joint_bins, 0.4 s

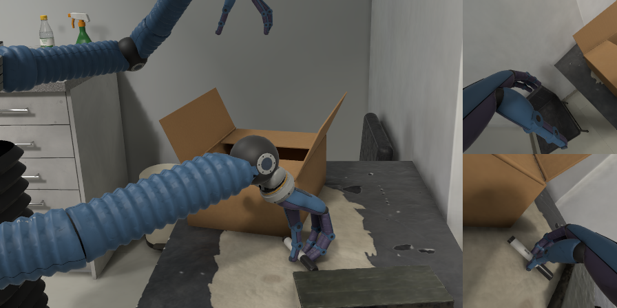R joints 78 38 -64 80 -115 63 -170, 934 -219 19, 0 0 -100, 88 47 0, 14, tips 15 26 145, 23 54 142, 6 54 142, -11 53 138. L joints 90 56 -43 98 67 -99 30, 767 438 372, 0 0 -100, -100 0 0, 116, tips 15 27 139, 23 -111 142, 6 -111 142, -10 -112 137. Torso joints 236. Camera 938 -1193 556, -13 94 -32, 99 12 -4

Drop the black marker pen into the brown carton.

142 130 128 140 110 150 175 0 128 128 128 128 127 128 128 128 128 128 128 128 128 128 128 128 128 128 128 255 128 128 128 128 128 128 128 128 128 128 128 128 128
